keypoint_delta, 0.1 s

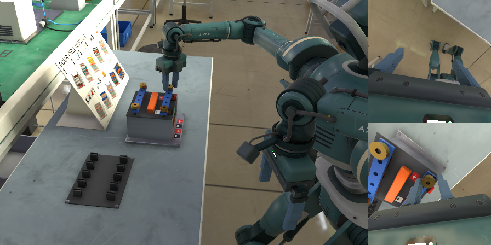R -25 674 1218, -2 100 1, 72 1 69, 34. L 191 494 483, 0 100 0, -17 0 98, 110. Base. Camera 824, 2 57 82, 100 -4 0

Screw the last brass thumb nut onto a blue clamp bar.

R500500500522501487476500515 L500500500 B500500500
